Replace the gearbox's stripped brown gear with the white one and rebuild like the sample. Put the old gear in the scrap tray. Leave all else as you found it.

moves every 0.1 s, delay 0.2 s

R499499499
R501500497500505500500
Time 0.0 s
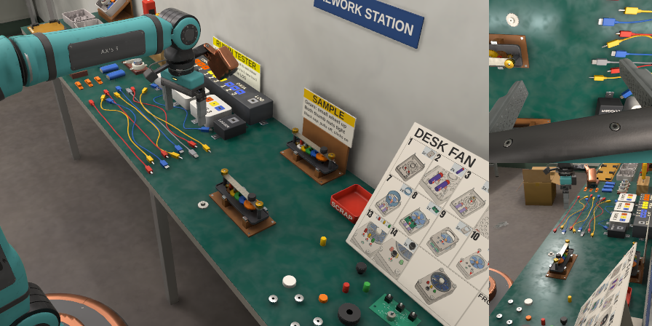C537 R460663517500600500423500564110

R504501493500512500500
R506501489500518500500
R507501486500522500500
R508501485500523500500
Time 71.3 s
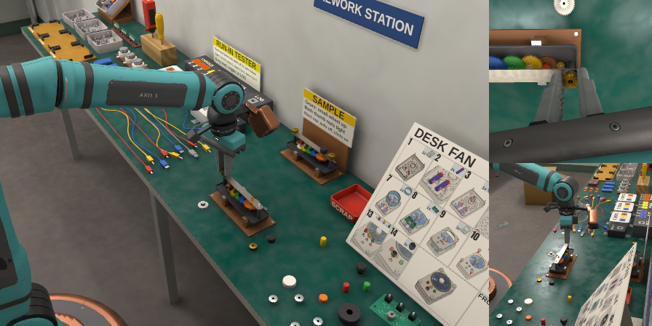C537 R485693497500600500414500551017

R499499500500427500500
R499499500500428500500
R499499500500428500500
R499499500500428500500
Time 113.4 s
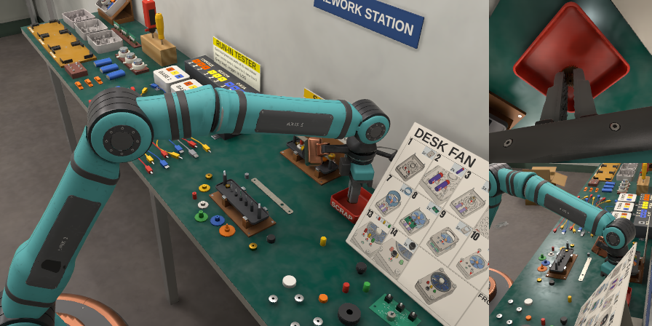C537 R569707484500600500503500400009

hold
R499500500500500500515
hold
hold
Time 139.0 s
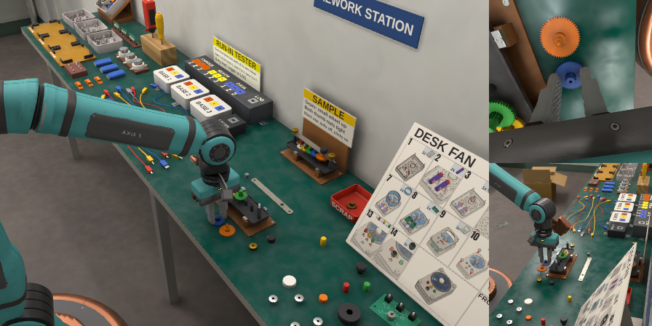C537 R482710470500600500418500443023

R498499499500500500477
hold
hold
R499499500
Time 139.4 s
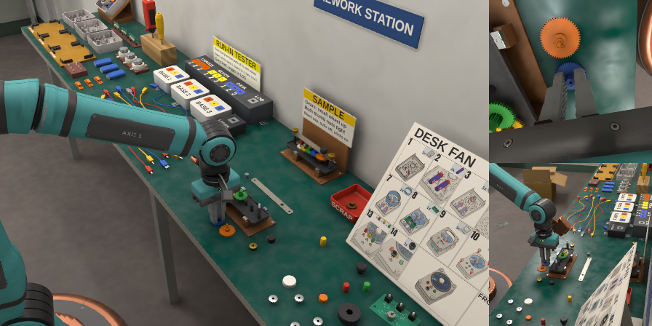C537 R482710470500600500418500443010

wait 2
R500491500
R502482501
R509469503
R517462506
R528460510
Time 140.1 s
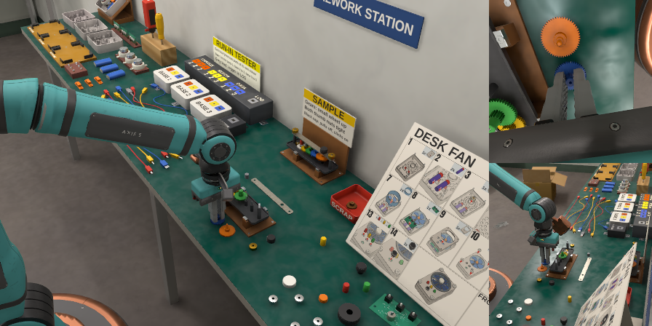C537 R482707470500600500418500443009

R535462512
R537471513
R533481511
R523492508
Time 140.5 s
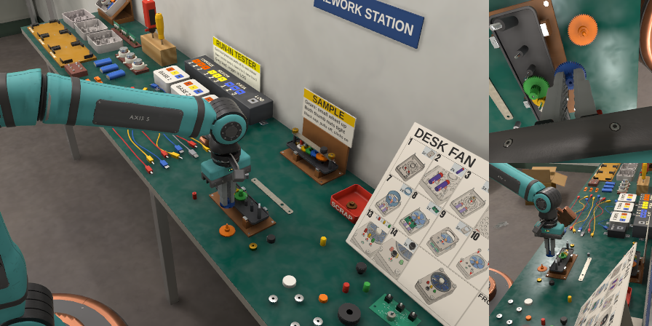C537 R491695473500600500418500443009

R514499505
R506503502
R502503501
hold
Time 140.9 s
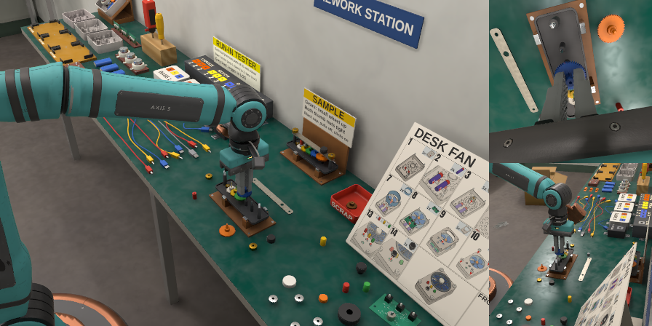C537 R499692476500600500418499443009

hold
hold
R498502500
R498504500
R498505500
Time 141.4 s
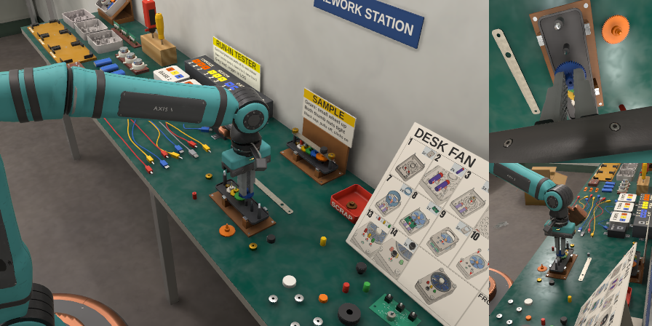C537 R500693476500600500418500443009

R498504500
hold
hold
hold
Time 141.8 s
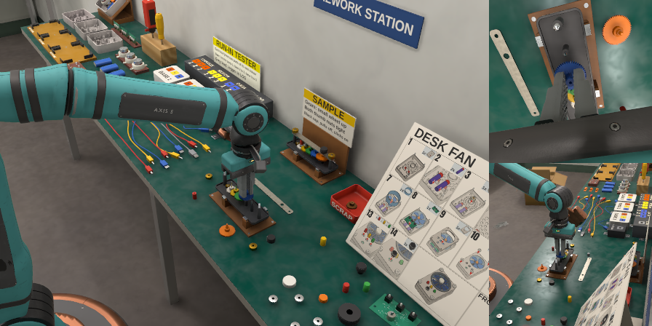C537 R500695476500600500418500443009

R499504500
R499508499
R499509500
R499506500
R499503500
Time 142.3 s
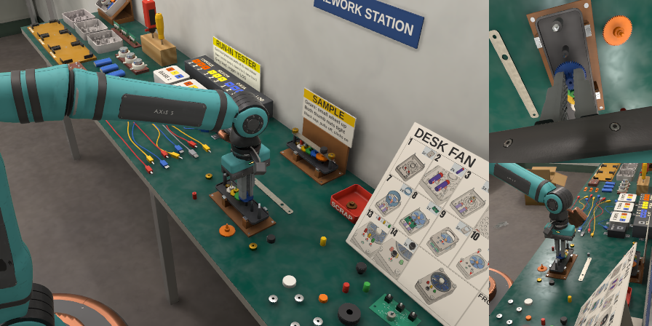C537 R500697476500600500418500443009

R499501500500500500514
hold
hold
hold
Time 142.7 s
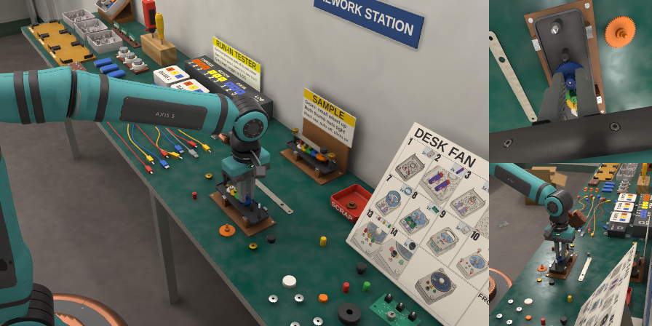C537 R500698476500600500418500443023

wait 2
R498488499
R498477498
R494467493
R489467487
R480483476
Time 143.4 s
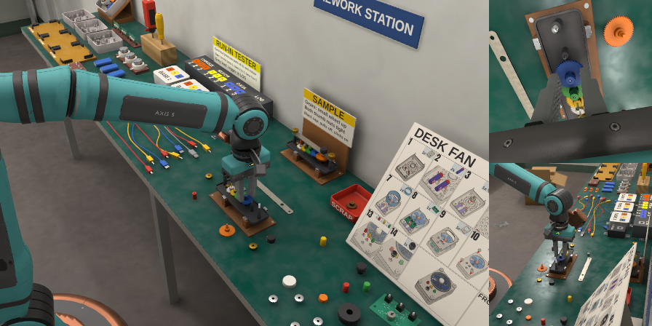C537 R499694476500600500418500443023

R474503468
R473523466
R476533470
R483532479
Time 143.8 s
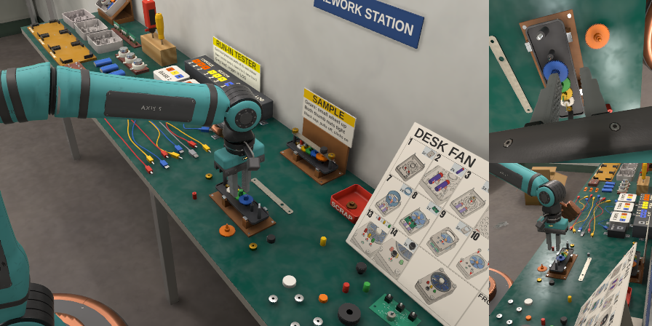C537 R493690468500600500418500443023

R489525487
R494515494
R497508497
R498503499
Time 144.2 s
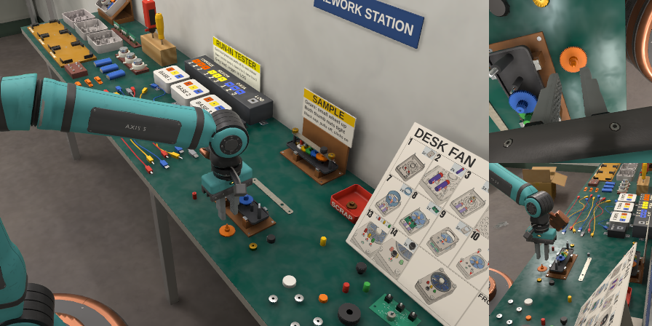C537 R488700461500600500418500443023

hold
hold
hold
R499508500
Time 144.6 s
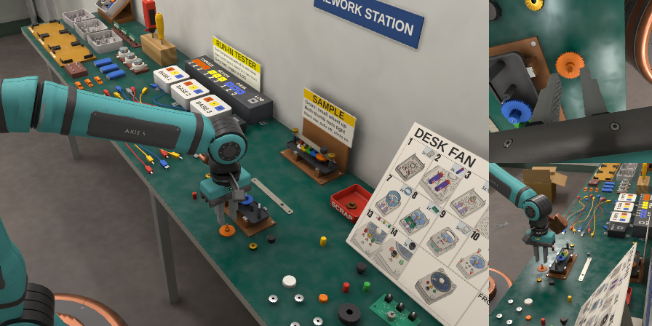C537 R488702461500600500418500443023

R499516501
R499521501
R499518500
R499512500
R499507500
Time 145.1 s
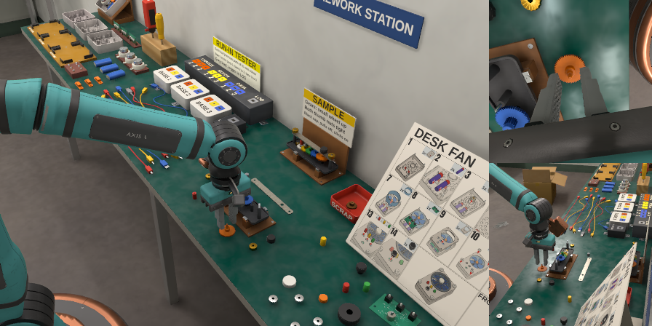C537 R488707461500600500418499443023

R499503500
hold
hold
R499499500500500500477
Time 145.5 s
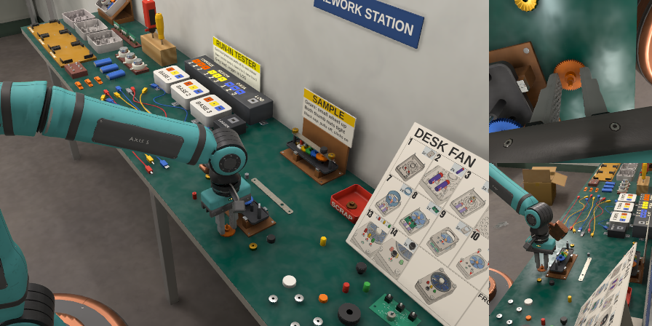C537 R488710461500600500418500443023

hold
hold
hold
hold
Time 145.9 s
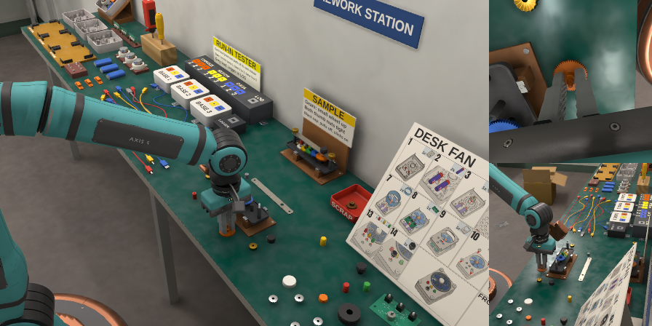C537 R488710461500600500418499443012

hold
R499488500
R501477501
R510461507
R520453514
R531457521
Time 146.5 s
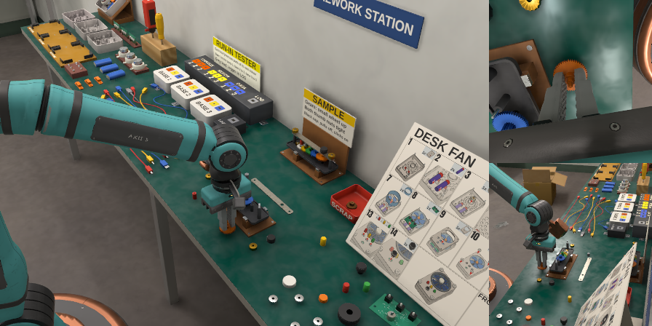C537 R489704461500600500418500443012

R536468524
R532483521
R524495516
R513501509501500499500
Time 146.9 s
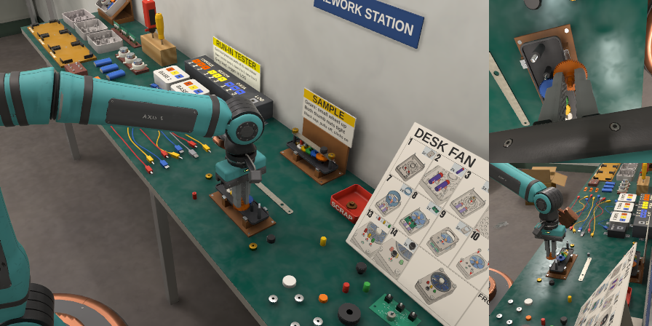C537 R500693469499600499418499443012

R505503504
hold
hold
hold
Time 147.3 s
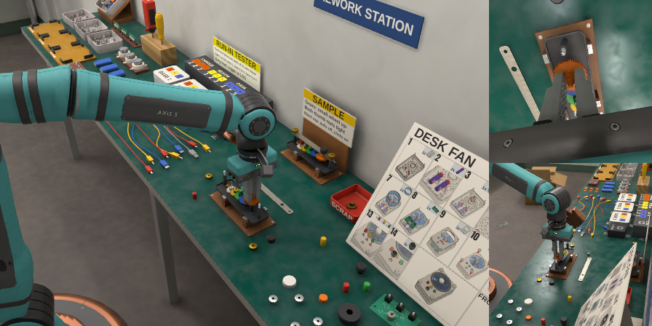C537 R503694471500600500418500443012

hold
R499503500
R499507500
R499509500
R499507500
hold
